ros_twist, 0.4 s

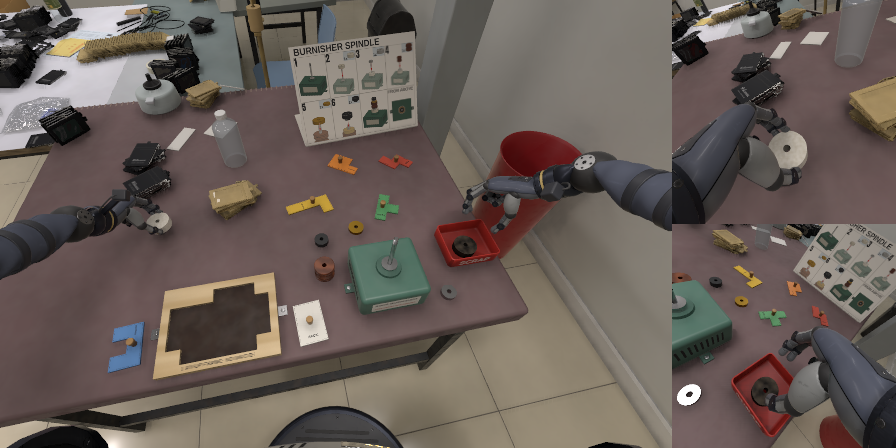R 577 -324 137, -18 21 -96, 77 64 0, 58, tips 15 10 124, 24 83 125, 6 84 125, -10 40 66, -21 39 59. L 613 491 47, 18 -38 -91, -90 -43 0, 49, tips 15 -14 124, 24 -79 125, 6 -79 125, -10 -40 60, -21 -39 54. Base. Head 2 53. Camera 124 2 711, 60 2 -80, 3 -100 0

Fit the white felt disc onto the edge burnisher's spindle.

right_twist: {linear: {x: 0.000, y: 0.000, z: 0.000}, angular: {x: 0.00, y: 0.00, z: 0.00}}
right_gripper: {position: 0.058}
right_thumb: {thumb_x: 0.000, thumb_y: 0.000, thumb_z: 0.000}
right_index: {index_x: 0.000, index_y: 0.000, index_z: 0.000}
right_middle: {middle_x: 0.000, middle_y: 0.000, middle_z: 0.000}
right_ring: {ring_x: 0.000, ring_y: 0.000, ring_z: 0.000}
right_little: {little_x: 0.000, little_y: 0.000, little_z: 0.000}
left_twist: {linear: {x: -0.016, y: -0.086, z: 0.165}, angular: {x: 0.01, y: -0.01, z: -0.25}}
left_gripper: {position: 0.034}
left_thumb: {thumb_x: 0.000, thumb_y: 0.000, thumb_z: 0.000}
left_index: {index_x: 0.000, index_y: 0.000, index_z: 0.000}
left_middle: {middle_x: 0.000, middle_y: 0.000, middle_z: 0.000}
left_ring: {ring_x: 0.000, ring_y: -0.002, ring_z: -0.004}
left_little: {little_x: -0.001, little_y: -0.003, little_z: -0.003}
cmd_vel: {linear: {x: 0.000, y: 0.000}, angular: {z: 0.000}}
head: {pan: 0.00, tilt: 0.00}
